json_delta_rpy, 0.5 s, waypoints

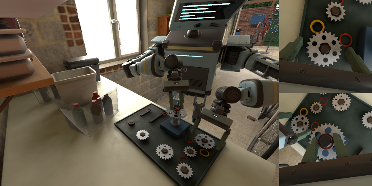R 535 59 141, 47 30 -83, 53 -85 -1, 34. L 562 199 39, 53 -19 -83, -34 -94 0, 100. Base. Camera 1036 187 480, -74 -49 -46, -53 85 -5

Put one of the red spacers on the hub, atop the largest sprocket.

{"right": {"position": {"x": 0.0, "y": 0.0, "z": -12.0}, "rotation": {"roll": -0.1, "pitch": 0.1, "yaw": 0.0}, "grip": 0.27}, "left": {"position": {"x": 0.0, "y": 0.0, "z": -2.0}, "rotation": {"roll": -0.1, "pitch": 0.1, "yaw": 0.3}}}
